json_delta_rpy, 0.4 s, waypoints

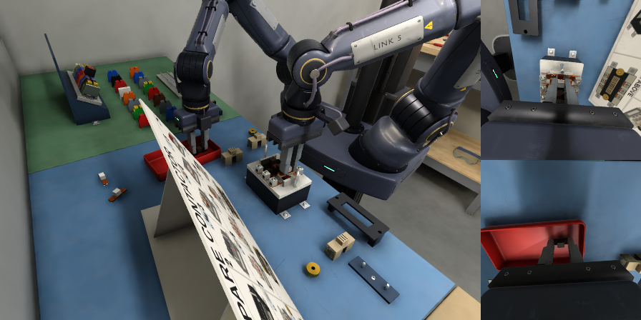R 473 -197 25, 0 0 -100, -100 6 0, 27. L 423 75 101, 1 0 -100, 99 -16 0, 13. Camera 834 342 479, -55 -56 -61, -74 67 5

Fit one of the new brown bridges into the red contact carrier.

{"right": {"position": {"x": 0.0, "y": -0.2, "z": 0.0}, "rotation": {"roll": 0.0, "pitch": -0.1, "yaw": 0.0}}, "left": {"position": {"x": 0.0, "y": -0.4, "z": -8.1}, "grip": 0.08}}
